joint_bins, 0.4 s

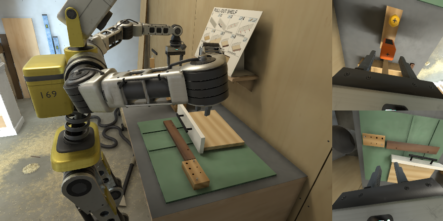R joints 108 41 -101 105 103 -88 -136, 428 -157 1073, 0 0 -100, -31 95 0, 36. L joints 109 48 -115 57 106 -88 -87, 542 421 1064, 0 0 -100, -100 5 0, 66. Torso joints 466. Base. Camera 73 -743 1431, 30 83 -48, 94 -33 2

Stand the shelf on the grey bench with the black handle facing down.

128 127 128 127 128 129 135 83 128 128 128 128 128 128 128 153 128 128 128 128
